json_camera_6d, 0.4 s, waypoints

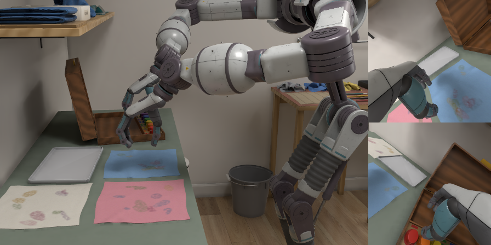R -174 -37 1675, 1 96 29, -98 6 -18, 58, tips 21 19 153, 30 97 154, 6 97 155. L -137 59 1331, 0 96 29, 100 1 -1, 58, tips 21 -19 153, 30 -97 154, 6 -98 154. Base. Camera 553, 0 -96 -29
{"right": {"position": [-0.174, -0.037, 1.675], "rotation": [0.188, 0.281, -0.941, -0.982, 0.062, -0.178], "gripper": 0.058, "thumb": [0.021, 0.019, 0.153], "index": [0.030, 0.097, 0.154], "middle": [0.006, 0.097, 0.155]}, "left": {"position": [-0.137, 0.059, 1.331], "rotation": [0.012, -0.285, 0.958, 1.000, 0.007, -0.011], "gripper": 0.058, "thumb": [0.021, -0.019, 0.153], "index": [0.030, -0.097, 0.154], "middle": [0.006, -0.098, 0.154]}, "base": [0.000, 0.000, 0.000]}

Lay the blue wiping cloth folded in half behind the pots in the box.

{"right": {"position": [-0.160, 0.017, 1.549], "rotation": [0.171, 0.284, -0.943, -0.985, 0.044, -0.165], "gripper": 0.056, "thumb": [0.021, 0.019, 0.153], "index": [0.029, 0.096, 0.154], "middle": [0.006, 0.097, 0.155]}, "left": {"position": [-0.136, 0.085, 1.337], "rotation": [0.012, -0.285, 0.958, 1.000, 0.008, -0.010], "gripper": 0.056, "thumb": [0.021, -0.021, 0.153], "index": [0.030, -0.096, 0.154], "middle": [0.006, -0.097, 0.154]}, "base": [0.000, 0.000, 0.000]}
